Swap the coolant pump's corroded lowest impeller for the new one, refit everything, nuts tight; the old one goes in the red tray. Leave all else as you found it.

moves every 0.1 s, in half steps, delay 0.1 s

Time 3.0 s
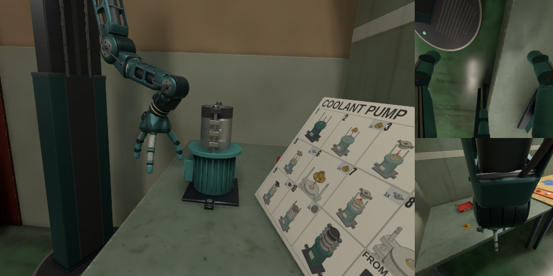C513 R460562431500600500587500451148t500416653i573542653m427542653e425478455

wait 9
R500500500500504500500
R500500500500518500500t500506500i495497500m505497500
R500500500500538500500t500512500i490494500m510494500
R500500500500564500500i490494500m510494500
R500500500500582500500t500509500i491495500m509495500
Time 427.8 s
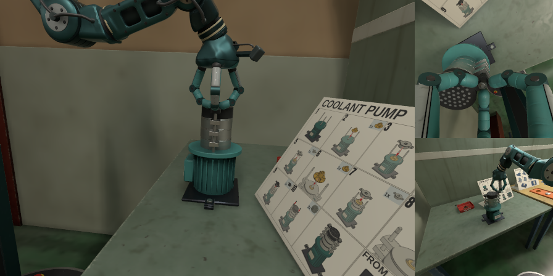C513 R504515386500600500411500454019t500481636i515509636m486508636e425472389

R502480520500466500500
R503488530500448500500
R505490542500428500500
R507488550500414500500
R507488554500408500500
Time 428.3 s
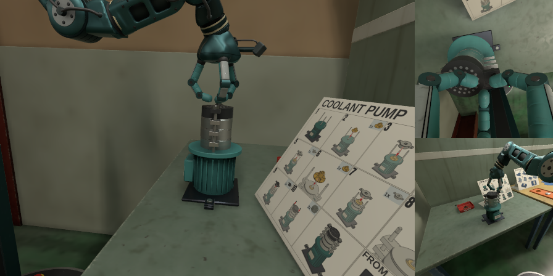C513 R505511393501600500440500420020t500481636i516509636m485509636e431467390

R507488556500406502500
R507486556500404502500
R507486554500406500500
R505488548500416500500
R505490542500430500500
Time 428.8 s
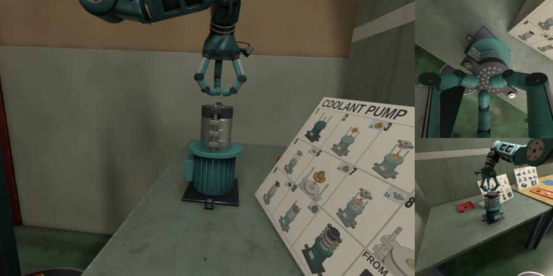C513 R506508408501600499521499402020t500481636i516509636m485509636e445453395

R503492530500450500500
R502494518500468502500
R500498508502484502500
R500498502500494500500
hold
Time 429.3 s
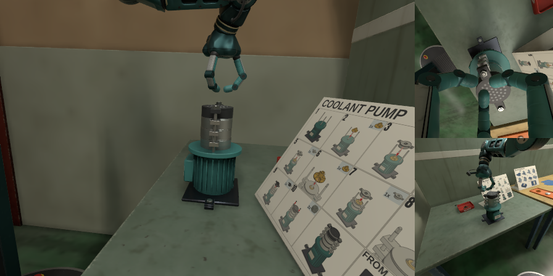C513 R507507414500600500552500415020t500481636i516509636m485509636e450445398

R500500500
R500502500500504500500
R500508500500514500500
R500514500502526500500
R500520498502538500500
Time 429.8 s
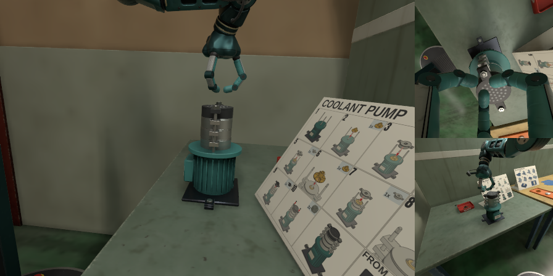C513 R507508414500600499547499412020t500481636i516509636m485509636e449448398

R500524498500546500500
R498524500500540500500
R498522502500528500500
R500520500500514500500
R500518500
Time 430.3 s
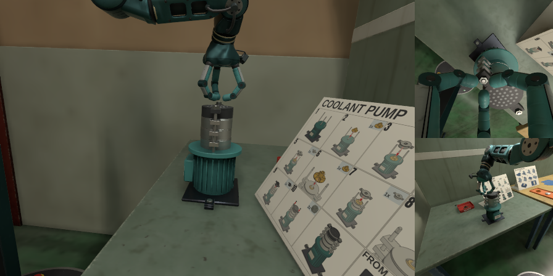C513 R507513413500600500517500401020t500481636i516509636m485509636e444455397

R500512500
R500504500500500498500
hold
hold
R500500500500502500500t500503500i498499500m502499500
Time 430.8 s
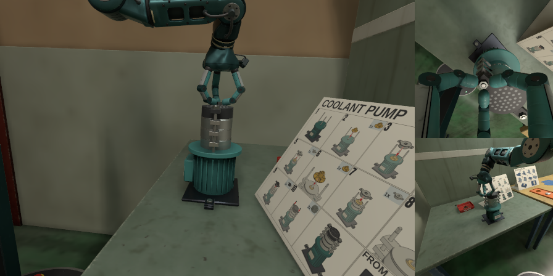C513 R507515413500600500516500401020t500481636i516509636m485509636e444455397

R502500500500504500500t500505500i496498500m504498500
R500500500500504500500
R500500500500510500500t500504500i496498500m504498500
R500502500500544500500t500499500i496498500m504498500
R500502500500578500500i498499500m504498500
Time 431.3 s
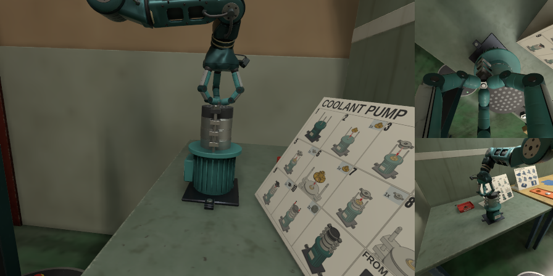C513 R507515414500600500508500400011t500486636i512507637m489506636e441458397

R498502498500596500500t500502499i497498498m503498498
R498502500502600500500t500510494i490494492m510494492
R500502502500600500500t500516489i484491485m516491485
R502502500500600500500t500517488i482489483m517490483
R502502500500600498500
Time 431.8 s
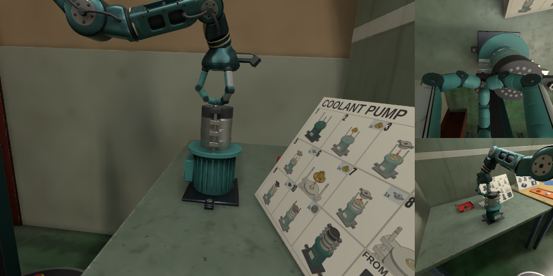C513 R507515413499600500430499429009t500485636i511506636m490506636e429470400

R502502500500594498500i482489484m518489483
R504502500500560498500t500516488m517489483
R504502498i482489484m517489483
R504502498498504500500
hold
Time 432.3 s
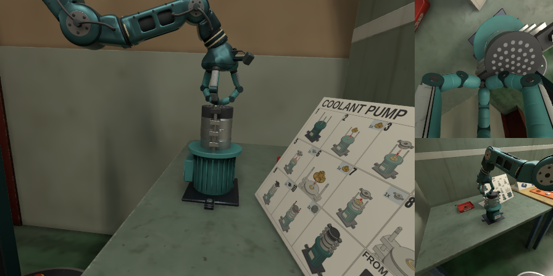C513 R507515414500600501403501475009t500485637i511506636m490506636e425472403

hold
Rt500513491i486491488m514491488
Rt500504497i495497496m505497496
Rt500499500i501500500m499500500
Rt500498500
Rt500497500i502501500m498501500
Rt500497500i503501500m498501500
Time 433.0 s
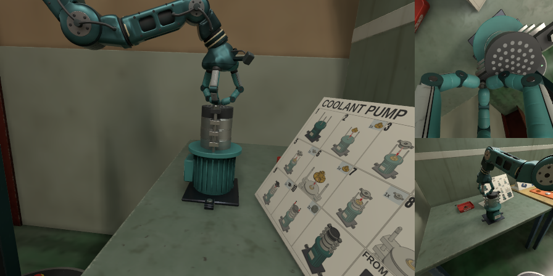C513 R507515414500600500403500475013t500483636i512507636m488507636e426472403

Rt500497500i503502500m497502500
hold
Rt500498500
hold
hold
Rt500501500
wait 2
R498500500500458500500t500501500
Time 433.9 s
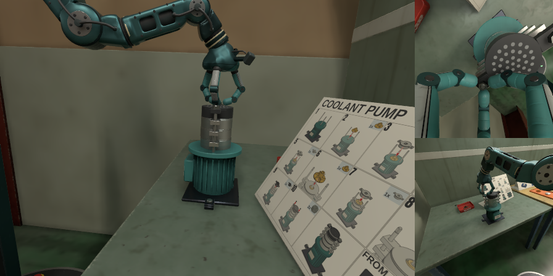C513 R507515413500600500403500475019t500480636i514508636m486508636e426472403

R498500500500416500500i501501500
R498502500500396500500
R498502502500396502500t500503499
R498500500500396502500t500504498
R498500498502394502500
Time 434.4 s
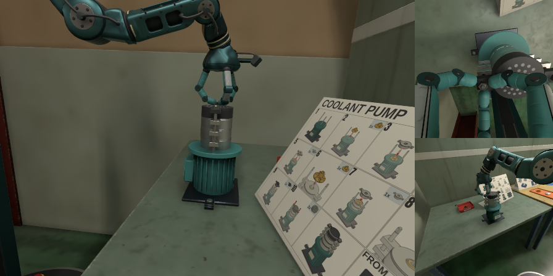C513 R507515414500600499446499416020t500479637i515509636m486508636e434466398

R498500498502394500500t500503499i500500501
R500500498502402500500t500502499
R500500500502438502500
Rm500500501
hold
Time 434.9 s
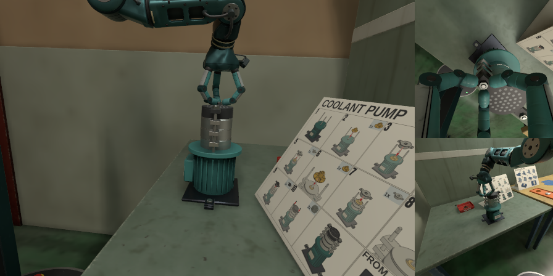C513 R507515414500600500518500402019t500481637i515509636m486508636e444454397

R498500498500500500500
hold
hold
R498500498500502500500t500502499i497498500m502499500
R500502498500504500500t500501500i495497500m504498500
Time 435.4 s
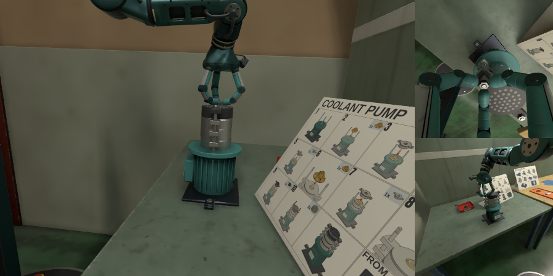C513 R507515414500600500519500402018t500481637i515509637m486508636e444454397

R500502498500506500500
R500500498500512500500i496497500m504498500
R500502498500544500500t500504498i497498498m503498498
R500502498500580500500t500510494i490494492m510494492
R498502500500600500500t500515489i484491485m516491485
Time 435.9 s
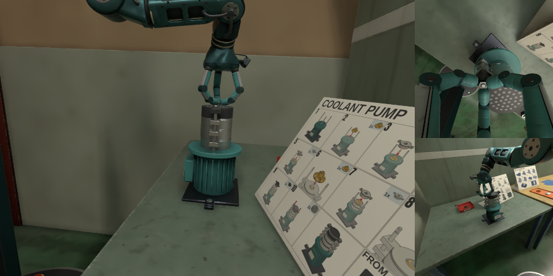C513 R507515413500600500496500400012t500481637i511506636m489506636e439461397

R498500500500598500500t500517488i483490484m518489483
R500500500500564500500m517490484
R504502498500526498500t500517487i480488483m515491486
Ri480488482m513492487
hold
